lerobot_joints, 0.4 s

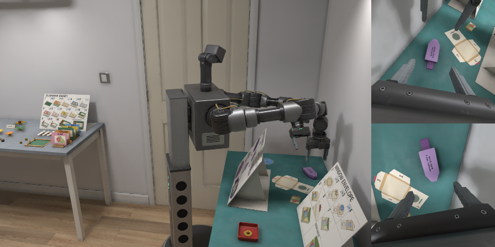R joints 100 15 -115 70 -72 16 59, 623 -187 125, 0 0 -100, 100 -5 0, 90. L joints 76 10 -74 57 -63 15 43, 630 -39 128, -3 -70 -71, -100 4 0, 80. Torso joints 732. Base. Camera -317 -1623 942, 14 93 -35, 99 -16 -3
{"right_j1.pos": 99.7, "right_j2.pos": 14.9, "right_j3.pos": -114.7, "right_j4.pos": 70.2, "right_j5.pos": -72.0, "right_j6.pos": 16.3, "right_j7.pos": 58.9, "right_grip.pos": 82, "left_j1.pos": 76.2, "left_j2.pos": 9.6, "left_j3.pos": -74.4, "left_j4.pos": 57.0, "left_j5.pos": -63.3, "left_j6.pos": 14.8, "left_j7.pos": 42.9, "left_grip.pos": 73, "t1.pos": 732.0, "forward.pos": 0.0, "left.pos": 0.0, "turn_left.pos": 0.0}

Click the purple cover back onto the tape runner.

{"right_j1.pos": 99.7, "right_j2.pos": 14.9, "right_j3.pos": -114.6, "right_j4.pos": 70.3, "right_j5.pos": -72.0, "right_j6.pos": 16.2, "right_j7.pos": 58.9, "right_grip.pos": 82, "left_j1.pos": 76.4, "left_j2.pos": 9.8, "left_j3.pos": -74.3, "left_j4.pos": 57.1, "left_j5.pos": -63.6, "left_j6.pos": 15.1, "left_j7.pos": 43.0, "left_grip.pos": 73, "t1.pos": 732.0, "forward.pos": 0.0, "left.pos": 0.0, "turn_left.pos": 0.0}
